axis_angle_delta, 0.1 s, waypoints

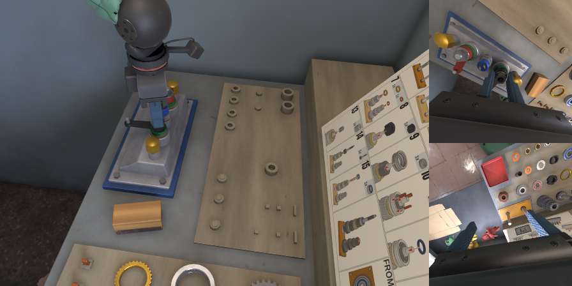R 633 -105 400, 0 0 -100, 0 100 0, 110. L 448 687 127, 0 0 -100, 44 -90 0, 27. Base. Camera 673 251 601, -15 63 -76, 97 26 2

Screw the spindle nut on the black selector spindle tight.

right position: 0.1 0.1 0.0; rotation: 0.74 -0.67 0.10 0.1
left position: 0.0 0.0 -0.1; rotation: 0.01 0.00 1.00 48.3
base: 0.0 0.0 0.0
